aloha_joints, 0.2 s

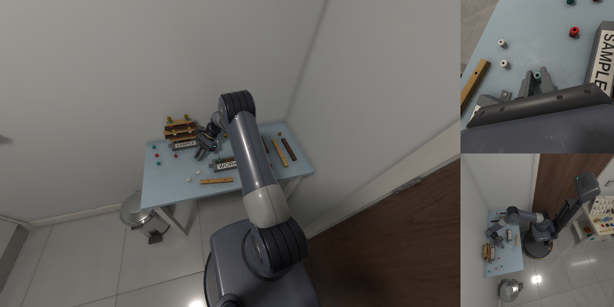R joints -4 69 61 41 78 45, 550 175 18, -35 62 -70, 87 49 0, 17. Torso joints 462. Base. Head -14 53. Camera 14 135 719, 59 -15 -80, -25 -97 0
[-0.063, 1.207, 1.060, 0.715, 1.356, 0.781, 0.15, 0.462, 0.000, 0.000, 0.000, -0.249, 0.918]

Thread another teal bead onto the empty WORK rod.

[-0.037, 1.146, 1.083, 0.708, 1.386, 0.804, 0.00, 0.462, 0.000, 0.000, 0.000, -0.248, 0.918]
